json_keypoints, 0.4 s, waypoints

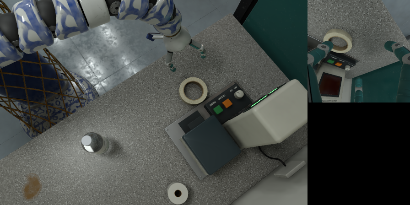R 471 654 145, 28 25 -93, -25 95 18, 113, tips 0 -64 147, 56 32 147, -56 32 147. Camera 715 348 939, -20 14 -97, 57 82 0
{"arm": {"points": [437.7, 623.8, 256.7, 487.6, 590.3, 133.3, 454.7, 717.0, 157.4], "thumb": [0.0, -64.4, 146.9], "index": [55.8, 32.5, 146.7], "middle": [-56.0, 32.5, 146.7]}}

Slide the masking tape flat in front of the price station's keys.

{"arm": {"points": [485.2, 615.9, 183.5, 563.3, 617.5, 70.5, 510.1, 732.0, 114.4], "thumb": [0.0, -64.6, 146.9], "index": [56.7, 32.1, 146.8], "middle": [-55.7, 32.2, 146.8]}}
